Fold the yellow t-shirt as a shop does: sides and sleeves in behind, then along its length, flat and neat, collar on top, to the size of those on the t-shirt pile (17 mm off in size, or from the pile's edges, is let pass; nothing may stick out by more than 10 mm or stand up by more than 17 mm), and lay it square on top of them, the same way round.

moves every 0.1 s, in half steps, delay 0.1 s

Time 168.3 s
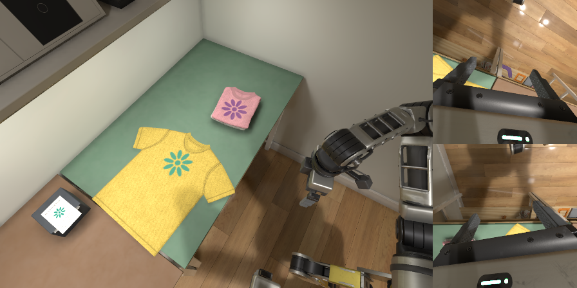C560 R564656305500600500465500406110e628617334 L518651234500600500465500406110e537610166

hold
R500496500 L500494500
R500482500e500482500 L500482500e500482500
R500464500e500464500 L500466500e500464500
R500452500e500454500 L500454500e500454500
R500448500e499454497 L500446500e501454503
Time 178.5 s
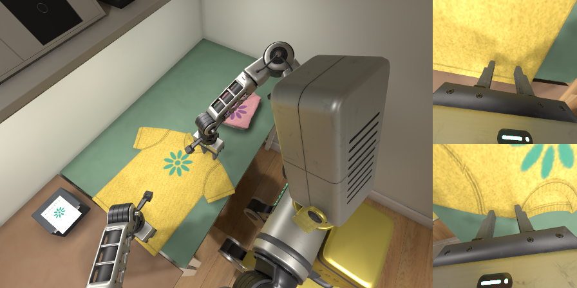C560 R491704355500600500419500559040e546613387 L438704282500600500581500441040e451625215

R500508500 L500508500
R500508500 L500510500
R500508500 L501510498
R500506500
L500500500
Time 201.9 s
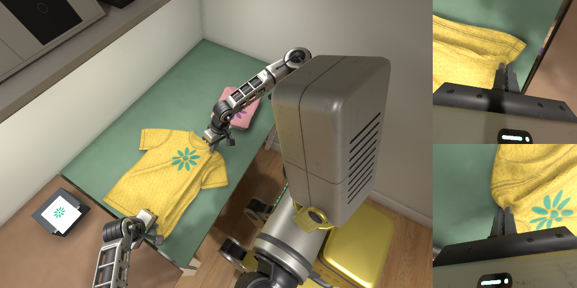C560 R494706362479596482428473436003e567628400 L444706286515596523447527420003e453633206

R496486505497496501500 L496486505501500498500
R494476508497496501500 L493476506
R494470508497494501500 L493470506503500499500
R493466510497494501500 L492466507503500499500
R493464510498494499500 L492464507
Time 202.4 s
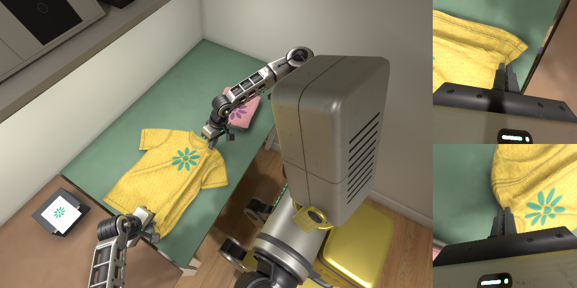C560 R493700364479595479431470434003e568627400 L442700288516596525447529420003e453632206

R493462510497492501500 L490464507503500499500
R493462510497492501500 L490462508
R492462512497494501500 L491462509503500499500
R491462511497494501500 L491462509502500496500
R491464509497492501500 L490462507
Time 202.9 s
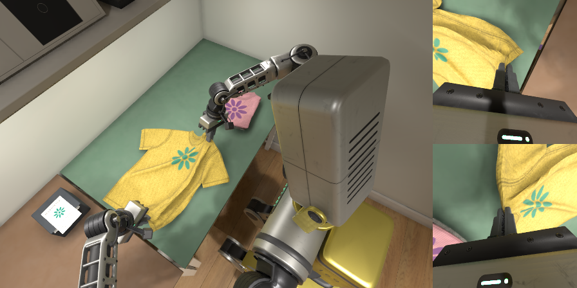C560 R490689366480595475436468430003e570625400 L440689290517595526448532421003e453630207

R493466510497492501500e499488497 L492464507503500499500
R493466510497494501500e499488497 L492468507
R494468508499494502500e499488497 L493470506503500499500
R495474506499494502500 L493474506
R497480507498496499500 L496478505
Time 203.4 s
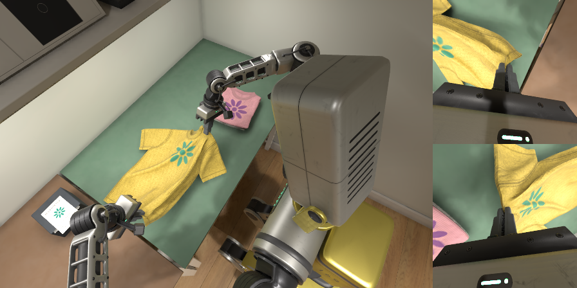C560 R489681369481594472441466427003e570622400 L438681291518594528448534421003e453627208

R498488504498498499500 L498488504501500498500
hold
hold
hold
hold
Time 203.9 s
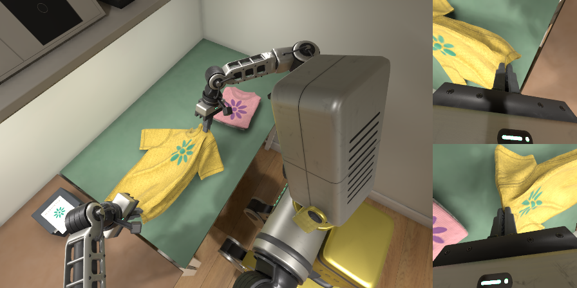C560 R489679369481594471441466427003e569622400 L437679292519594528448534422003e453627209

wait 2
R498494504503500503500 L497494503503500503500
R495488506506500507500 L493486506506500507500
R492482507507500510500 L490480507507500510500e505488494
R491480509508500512500 L490480507506500511500
R491476511508500512500 L490476508508500512500
R491474511509500513500 L487474509509500513500
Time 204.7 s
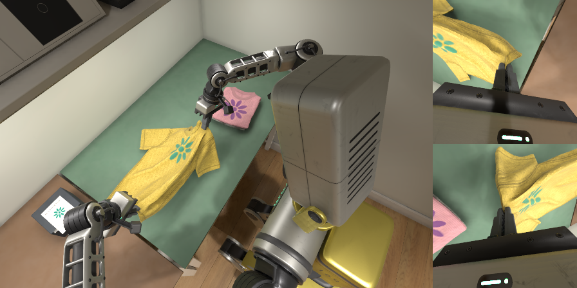C560 R487675371474594476444465425003e572620400 L435675294512594533445534423003e454625207

R490472513509500515500 L486472511510500516500
R490472513509500515500 L486472511510500516500
R490472513510500516500 L486472511509500515500
R490472513510500516500 L486472511509500515500
R490472513509500513500 L486472511510500516500
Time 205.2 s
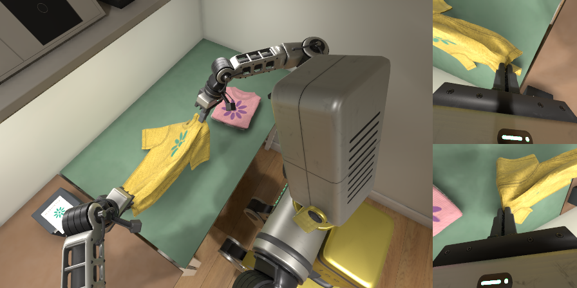C560 R484668375461591485449465422003e576618400 L432668297499591541441533426003e455624205

R491472511509500513500 L487472509511500514500
R491474511509500513500 L487476509509500513500
R491478509508500512500 L490478508508500512500
R492482507506500511500 L491480509507500510500
R495484506505500509500e508490497 L492482507506500507500
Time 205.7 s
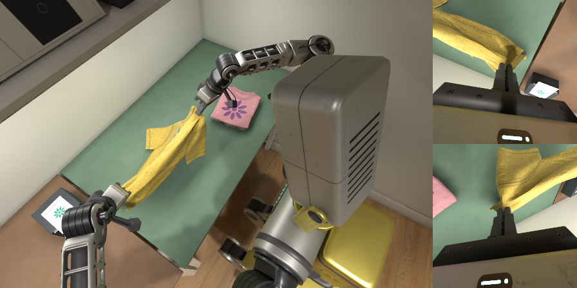C560 R482661377451587492453465419003e579617400 L428661299488586549437531429003e456624204

R496490505
R499496502502500501500 L500498500501500503500
R500500500
L500500500
hold
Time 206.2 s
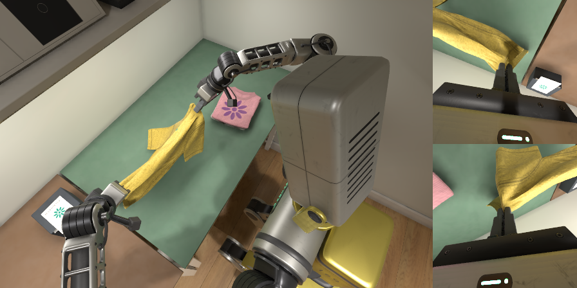C560 R481659378448585494454465418003e580616399 L428659300485585551436531430003e456623204

hold
hold
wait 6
R496498505501498503500 L495498502
R490494508503498503500 L489494506501500503500
R486490511505498504500 L485492509504500506500
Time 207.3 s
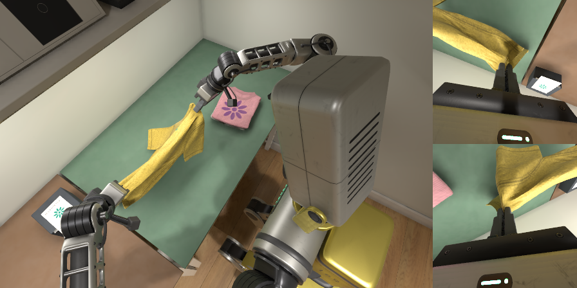C560 R480659379447585494455465418003e579616399 L427659301485585551436531430003e456623204

R485490513506498505500 L482490510504500506500
R485490513506498507500 L482488510504500506500
R485490513506498507500 L482488510504500506500
R488490512505498504500 L485490509504500506500
R490494508505498504500 L489494506
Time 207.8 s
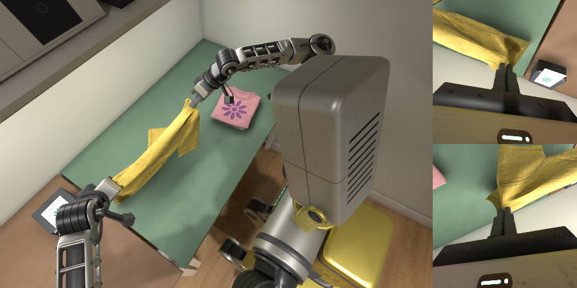C560 R476656382443582497458468415003e578616399 L422656303480582554434530431003e455623206

R499502502 L498500499501500503500
R511508494 L510508493502500501500e507496490
R518512489 L518512489e509498484
R519514487 L519512487e508506482
R519516487 L519514487
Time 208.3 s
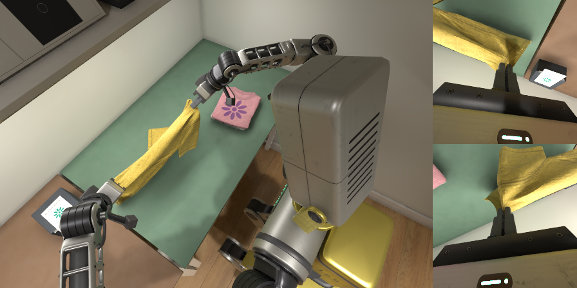C560 R478658381442581498459468415003e580616400 L424657302480581555434530431003e456623204

R521516488 L519518487
R521516488 L522518486
R521518488 L522518486
R522520486 L522520486
R522522486 L522522486
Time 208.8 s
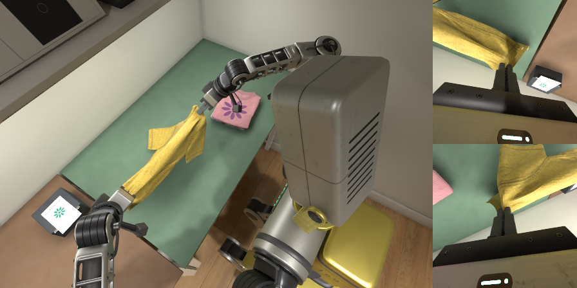C560 R484663377442581498459468415003e585619401 L430663298480581555434530431003e459626198

R522524486 L522524486
R522524486 L520524485
R522526486498500499500 L522526486
R522528486 L522528486498500499500
R522530486 L522530486
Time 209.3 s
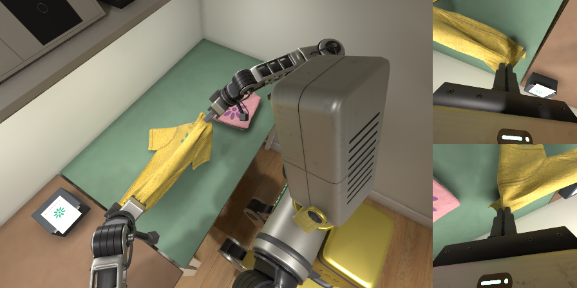C560 R489669374442581497459467415003e588621401 L436669294480581555434530431003e461629194

R522530486e512502499 L520530485
R522530486499500497500e511504501 L522530486499500497500
R522530486e506512501 L522530486
R522532486499500497500e510512502 L522532486
R522530486499500497500 L522530486499500497500
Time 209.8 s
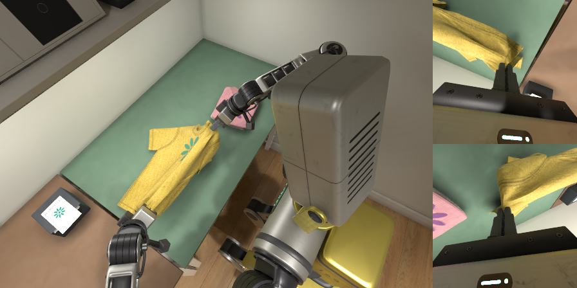C560 R496678369443582496458467415003e592624401 L442678290481582554434530431003e464633189

R525528485499500497500 L523528484
R522524486 L523526484496500498500
R513514491498500499500 L515516491498500499500
hold
R503502499 L500500500
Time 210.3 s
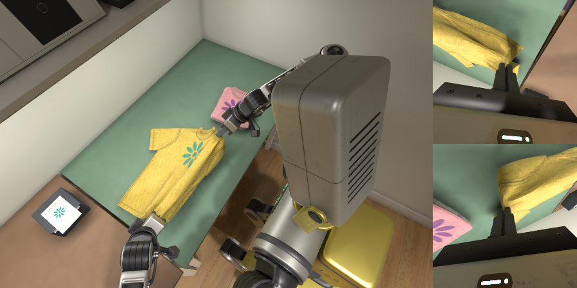C560 R500683367444583496458467416003e594626402 L446683287482583553435530430003e467635187

hold
R500500500
hold
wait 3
R512510492499500497500 L512510492499500497500
R525518485 L523518484497500497500
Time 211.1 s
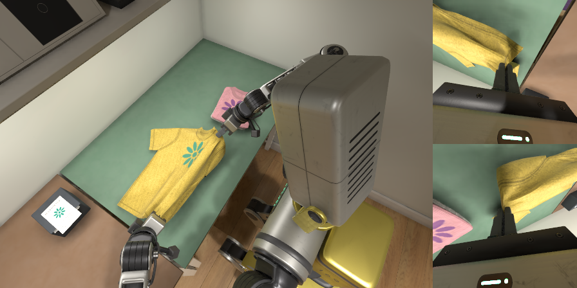C560 R501684366445583495457467416003e595627402 L447684287483583553435531430003e467635186

R528522482498500495500 L529522480497500497500
R528520482496498494500 L529520480496500494500
R528520482494500493500 L528520482494500493500
R528520482494500493500 L528520482494500493500
R528520482497500492500 L528520482494500493500
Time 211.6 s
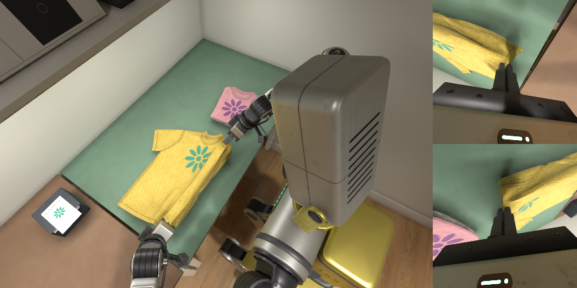C560 R508689361449586492456466417003e597629402 L454689282486586550437531429003e470637183

R525520483495500491500 L525520483495500491500
R525520485495500491500 L525522485495500491500
R522520486494500493500 L522520486494500493500
R513512491 L513512491
R503504497
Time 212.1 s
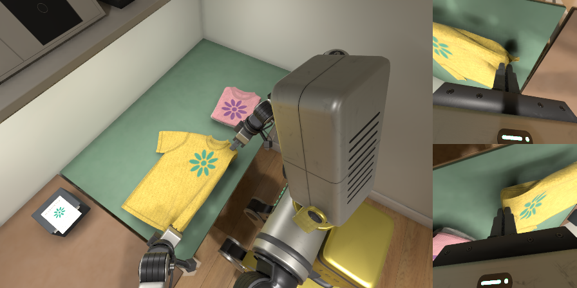C560 R514694357455588489453466418003e599631402 L460694278492589546439532428003e472639181

L500500500501500498500
hold
hold
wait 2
R505502498499500497500 L503502497498500499500
R510506493498500495500 L510506493497500497500
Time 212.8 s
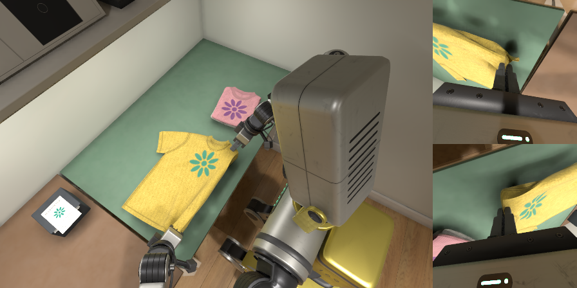C560 R514694357455588489453466418003e599631402 L460694278493589546439532428003e472639181

R513508491495500491500 L515508491494500493500
R514508489493498490500e494492499 L516510490493500490500
R515510491493498490500 L516510490494502489500
R516512490492500488500 L517512488492500488500
R516514490491500487500 L517512488491500487500
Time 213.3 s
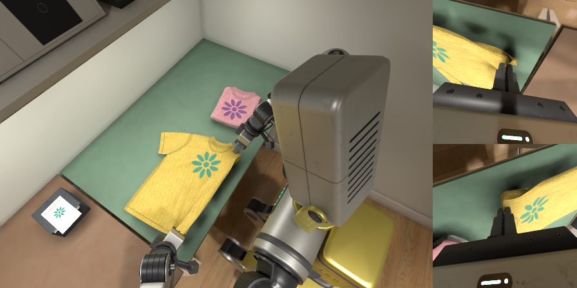C560 R518697355462591484451466420003e598630402 L464697275500591541441533426003e472639181

R514514489491500487500 L518514490491500487500
R514514489491500487500 L516514490491500487500
R513514491493500486500 L515514491491500487500
R513514491492500488500 L513514491492500488500
R512514492492500488500 L513516491492500488500
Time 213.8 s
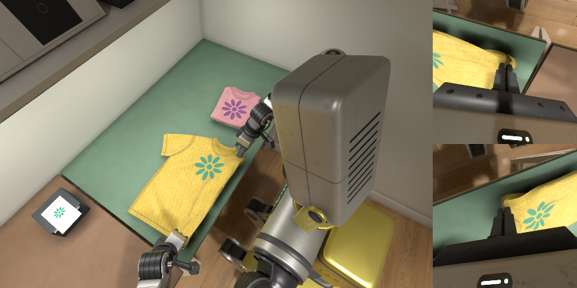C560 R522701352474594477447466423003e595631402 L469700272511594533446534423003e470638183

R510514493492500488500 L512514492492500488500
R507512494493500490500 L509512495493500490500
R506506496496500494500 L506506496496500494500
R503502499
hold
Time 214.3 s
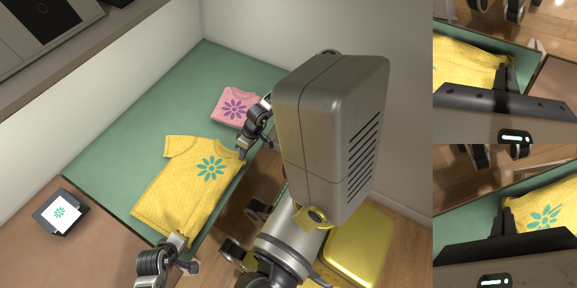C560 R524703350481594471444466425003e593631402 L471703271519594528448534421003e468638185

hold
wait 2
R503500503500500500510 L497500497500500500510
R506500507500500500517 L494502493500500500517
R507502510 L493502490
R507502510500500500506 L493500490500500500506
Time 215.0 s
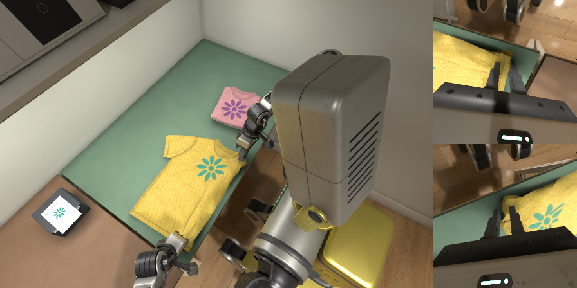C560 R525703352481594471444466425020e595632402 L470703270519594528448534421020e470639184

R507502510 L495500491
R507500510 L495500491
R505498509 L493500490
R507496510 L492498490
R508496512 L491496487
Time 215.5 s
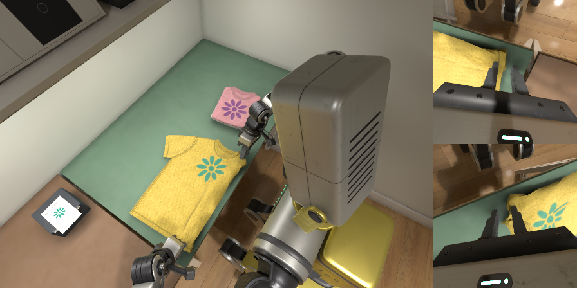C560 R526703354481594471444466425026e599633402 L468703267519594528448534421026e472639182

R509496513 L491494485
R509496515 L491494485
R509494515 L489496486
R508494512 L491496487
R506494511500500500503 L492494488500500500503
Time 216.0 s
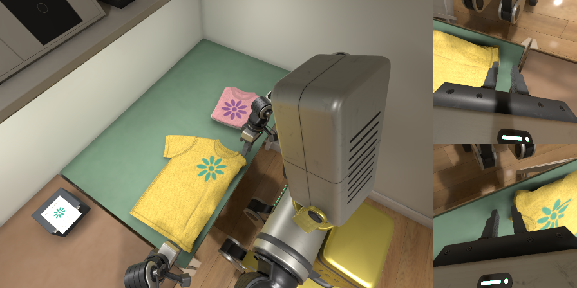C560 R529702358481594471444466425026e604633401 L466702263519594529448534421026e475640179

R499484513503500499500 L488484492497500501500
R493472515505500498500 L484472497495500502500
R491466516506500496500 L480466500494500504500
R489468515506500496500 L480468500494500504500
R480476515506498496500e472476503 L476476509494500504500
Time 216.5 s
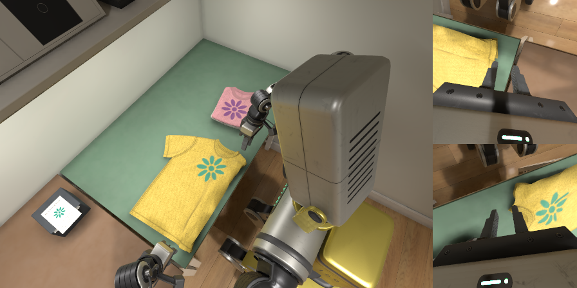C560 R527695362483595475443470423029e603631401 L461695262517595525448530420029e474639180

R469486514506494496503 L472486518494500504504
R459488517506492496500 L466488526494500504500e464482534
R452488518508490497500 L462486531493500506503e462472540
R447486520510488498500 L456486535493500506500
R444484523510488498503 L451486535493500506500
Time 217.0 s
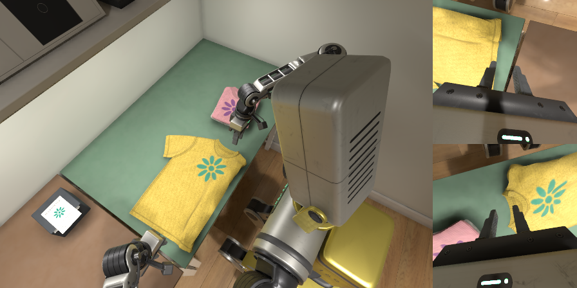C560 R516691366488597481449477417032e589624402 L452691269512597519447523419035e464634189

R441482524511488496500 L451484535491500505500
R442484522511488496500 L450484537490500507504
R446486522510488498500 L453484536492500507500
R451486520508490497500 L459486532493500506500
R457486518507492499500 L464488525494500504500e481478542
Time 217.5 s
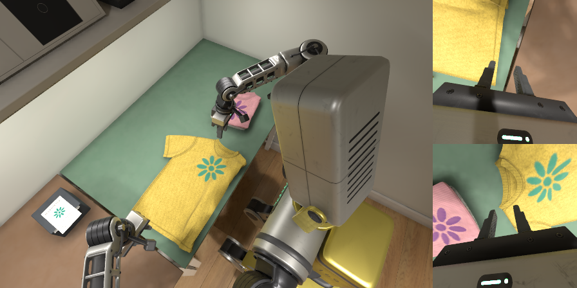C560 R501687372493599488458486410035e573621400 L439687279507599511446513417039e455628203

R463490514507494499500 L470490522494500504500
R479494508504496500500 L483494514
L494498504
hold
R502500501500500500500
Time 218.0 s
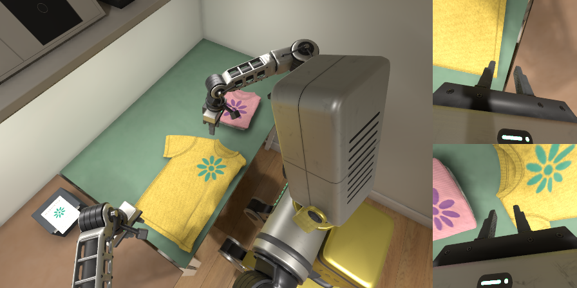C560 R496685374494599491461490409035e568620399 L435685281506599508445510417039e453626208

hold
R500504500 L501502503
R497514501500498500500 L504514506500498500500
R495528502501496498500 L506528511
R493540501501494498500e479512497 L508540517499496502500
R491548500501494498500e479512497 L511548520499494502500
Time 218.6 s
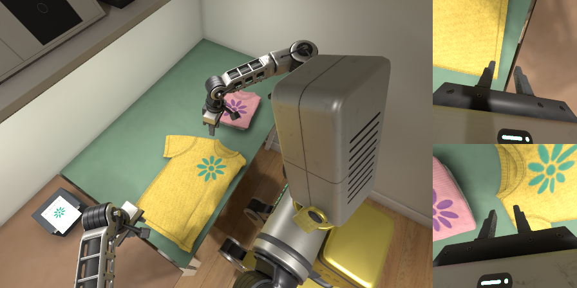C560 R496690375495600491462490408035e566622399 L436689283505599508446510416039e452627210

R490550502501494498500 L512550521497494501500
R490548502501494498500 L512548521498496499497
R490542502500494500500 L509542519500496500500
R493534501500494500500 L506534516499496502500
R497524501 L503524508
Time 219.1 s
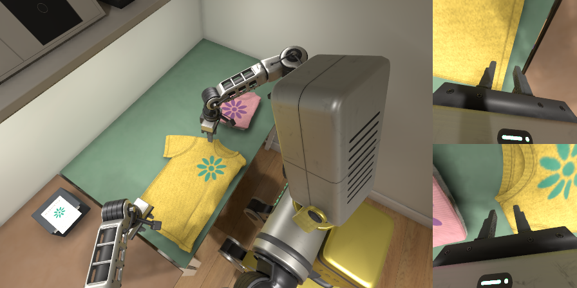C560 R493701375497600492467491406035e562626398 L439701288505600507450509414036e450630215

R498514499 L501514503
R500510500 L500510500
R500508500 L500508500
R499508502 L500508500
R500508500500500500496 L500508500500500500497
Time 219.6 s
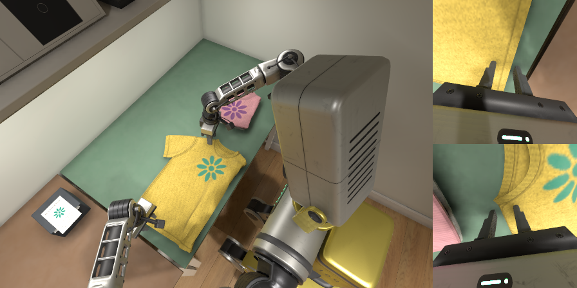C560 R493706375497600491469491406035e560628398 L439705289504600507451508413036e449631217

R501506498 L502506501503500499500
R500502496497500501496 L503502503503500499496
hold
R498502495497500501496 L504502506503500499494
R498504495497500501500 L504502506503500497500
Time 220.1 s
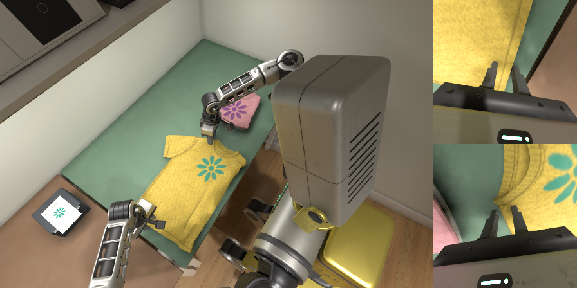C560 R493706375497600491469490406024e560629398 L439706290504600508451509413024e449632217

R498502495496500500496 L502502505503500497497
R497502492495500502500 L502502505503500497500
R498502495495500502495 L504502506505500498495
R499502493495500502500 L504502506505500498500
R498502495495500502497 L502502505505500498496
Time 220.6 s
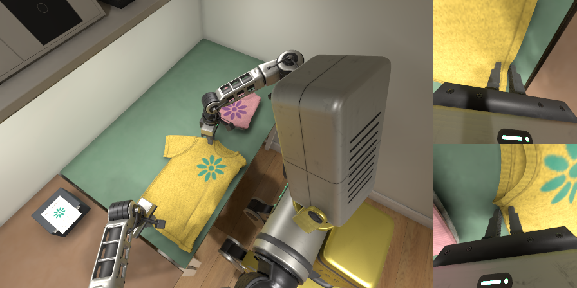C560 R492706374496599488469487406017e561629399 L440706291506599511451512414018e449632216

R498502495493500501500 L504502506506500496500
R498502495492500503496 L502502505506500496496
R498504495492500503500 L502502505507500494500
R498502495490500502497 L502502505509500495497
R498504495488500503500 L502502505511500494500
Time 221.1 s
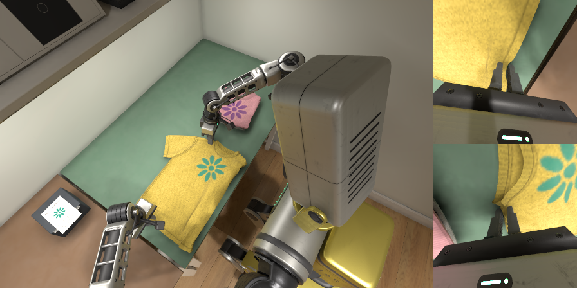C560 R492706373494598482469481407007e562631399 L440706292509598516452518414007e450633215

R497502497487500505497 L503502503512500492497
R498504495489500504500 L502502505511500494500
R498504495495500502504 L500506500506500496504
L502506501
hold
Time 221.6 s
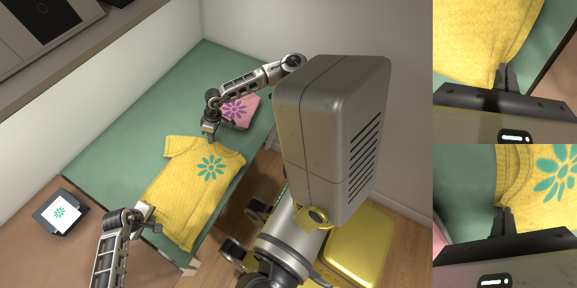C560 R492706372491596475470473409004e564633400 L441706293514596524453528416004e451635212

R499504497498500499495 L500504500500500500495
hold
L500504500
hold
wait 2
R503494497498504508500 L502496495500500496500
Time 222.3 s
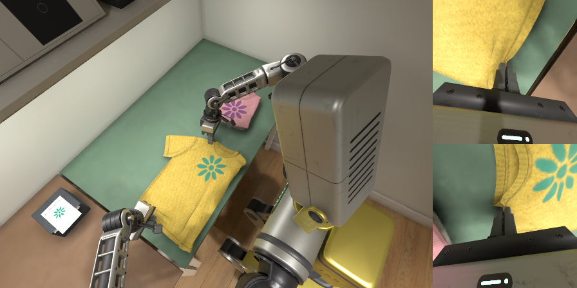C560 R492706372492596474469473409003e564633400 L441706293514596525453528416003e451635212

R509484495496506514500 L504486491501502489500
R513474495491508509500 L508476488503502488500
R513470495491508500500 L508472486503502488500
R517470492492506494500e513486501 L510472487500502491500
R518468490493506492500e509482500 L513472486497504492500
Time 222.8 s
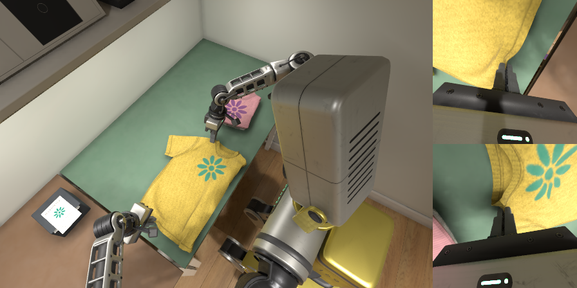C560 R495701370485594470466466412003e571632402 L443701290522594526454533418003e452635209

R520466489493506490500e509484500 L517470486497504492500e505484494
R523466488494506489500e509486500 L519468487497502492500e506486492
R523464488492506488500e509486500 L520468485494502493500
R522464486492506488500e509486500 L521468483493504490500
R525462485492506488500e507488499 L523468484495504491500
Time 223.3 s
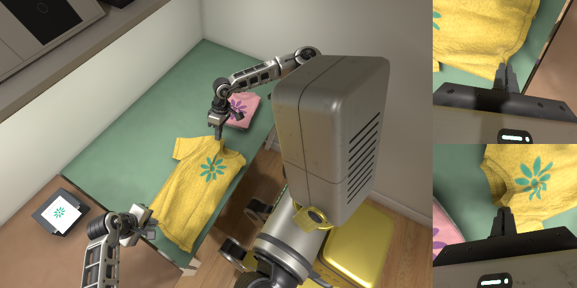C560 R501690367493593464456464417003e575627402 L448692286531593521454533417003e453631206

R525462483492506488500e513486500 L523468484495502491500
R527462484494504489500 L525466483493502490500
R527464484494504489500 L525466483493502490500
R528464482494506489500 L526468481495502491500
R526464481494506489500 L528470482495500491500
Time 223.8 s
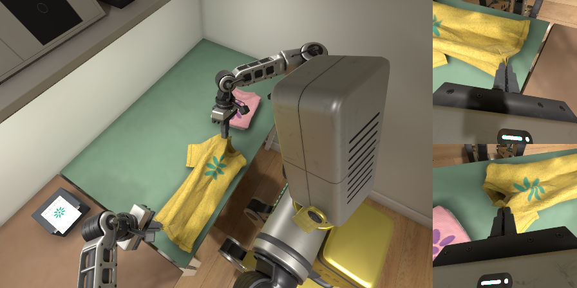C560 R508680362501591459449465422003e578624401 L455683281538591515455533417003e455630203

R525464483494504489500 L527470484495500491500
R527464484493504490500 L525470483495500491500
R528466482495504491500 L525472483495500491500
R526468481495504491500 L527472484494500493500
R525468483496504489500 L527474484494500493500
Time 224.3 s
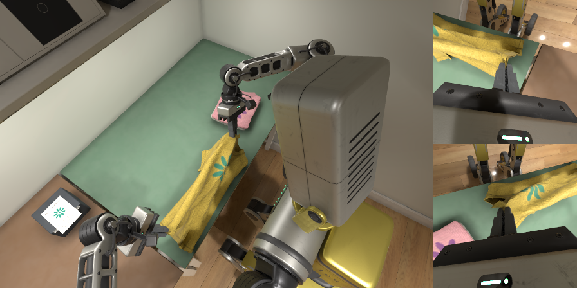C560 R515671357507589454442466426003e581621401 L462675276545589511458532415003e457629201

R525470485495502491500e511484496 L525474483496500494500
R525472483497502492500 L524476482496500494500
R523472484497502492500 L525478485496502494500
R522474486496502494500 L524480487496500494500
R522478486496502494500 L522480486496500494500
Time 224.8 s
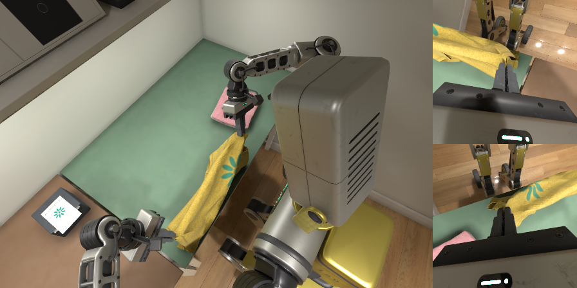C560 R522663353512586451438468428003e584618400 L469668272550587508459531414003e459628198

R519480487496502494500 L519482487498500495500
R516482490498502495500 L516486490497500497500
R510490493 L510492493
R503496497
L500500500501500498500
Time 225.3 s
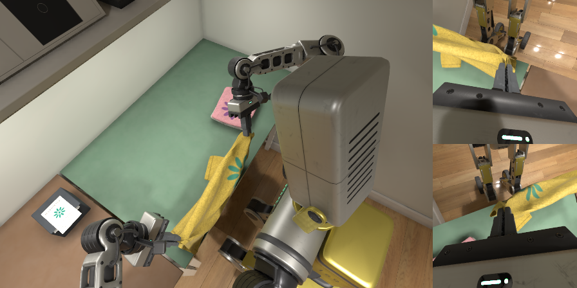C560 R525659351514585450436469429003e586618400 L472665270552585506460531413003e460628196

R500500500
hold
hold
hold
hold
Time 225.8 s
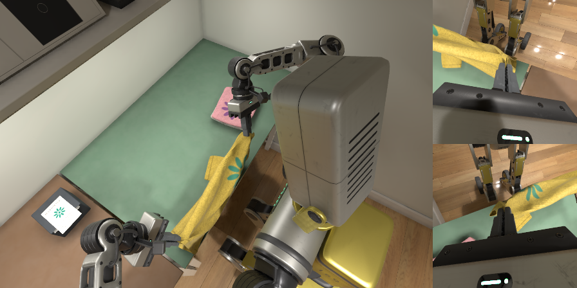C560 R525659351514585450436469429003e586618400 L472665270552585507461531414003e460629196

hold
hold
hold
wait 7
R503500499496500494500 L503500499495500496500
R505502498492500488500 L504500495492500490500
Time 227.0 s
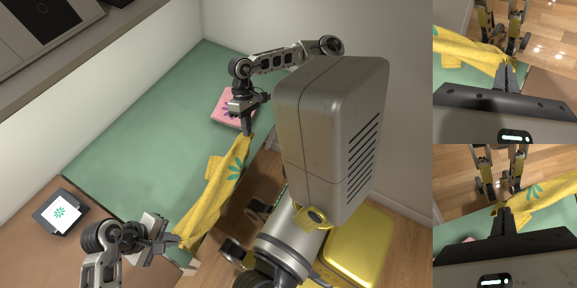C560 R525659351516584449436469430003e586618400 L472665270553585506461531413003e459628197

R507504499490500484500 L504500495490500484500e494494508
R509502500489502482500 L505500494489500480500
R512502499487502481500 L505500494488500479500
R510502498487500481500 L505500494487500481500
R510502498489498482500 L505500494488500483500
